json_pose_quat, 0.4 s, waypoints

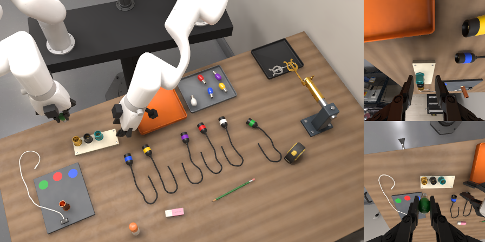R 589 -315 202, 1 4 -100, -2 100 4, 21. L 622 -144 88, 0 -44 -90, 100 1 0, 42. Camera 1182 -100 1195, -42 14 -90, 27 96 2
{"right": {"position": [0.589, -0.315, 0.202], "rotation": [0.006, -0.011, 1.000, 0.018], "gripper": 0.021}, "left": {"position": [0.622, -0.144, 0.088], "rotation": [0.162, 0.686, 0.691, -0.160], "gripper": 0.042}}

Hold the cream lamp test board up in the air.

{"right": {"gripper": 0.015}, "left": {"position": [0.621, -0.151, 0.088], "rotation": [0.166, 0.683, 0.692, -0.165]}}
